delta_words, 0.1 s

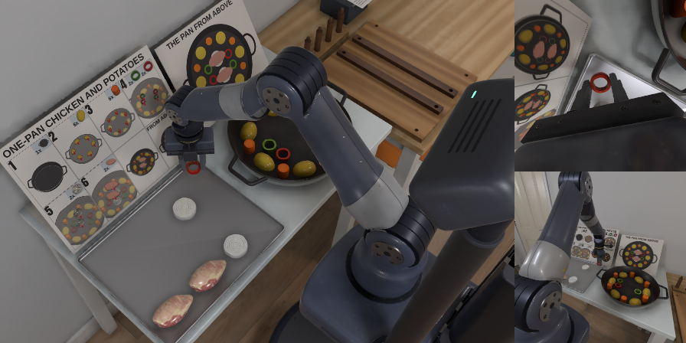R -146 1162 802, -1 100 0, 100 1 6, 36. Base. Camera 2072, 1 83 56, 100 -1 0

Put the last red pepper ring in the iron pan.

R up 20 tipaway 0 close 3 B500500500
